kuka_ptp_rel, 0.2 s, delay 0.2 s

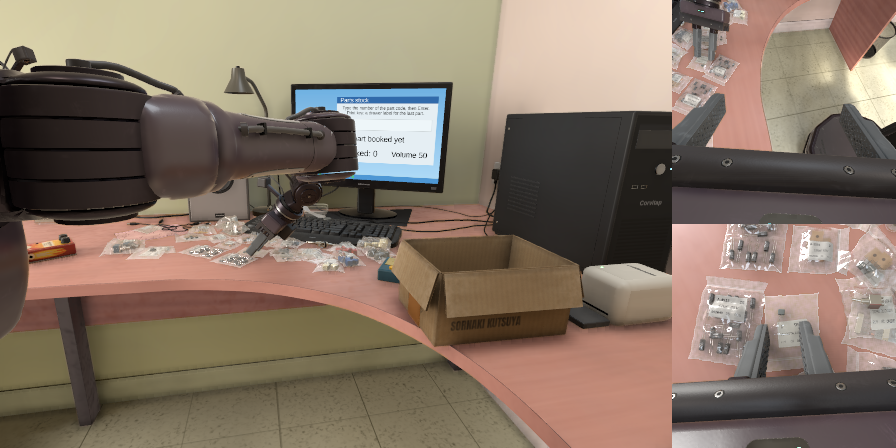R joints 87 44 -97 53 -58 38 -143, 661 -277 17, 23 61 -76, 94 -34 1, 28. L joints 108 41 -88 84 -64 56 -123, 513 38 277, -20 -79 -58, -98 21 6, 110. Torso joints 540. Camera -236 -384 321, 96 -10 -26, -10 -99 1

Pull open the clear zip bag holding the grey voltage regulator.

R: PTP_REL {A1 -0.11, A2 -0.75, A3 0.47, A4 0.31, A5 0.31, A6 -0.75, A7 0.99}
R: GRIP(28.1)
L: PTP_REL {A1 -0.02, A2 0.06, A3 0.07, A4 0.12, A5 0.02, A6 -0.06, A7 0.07}
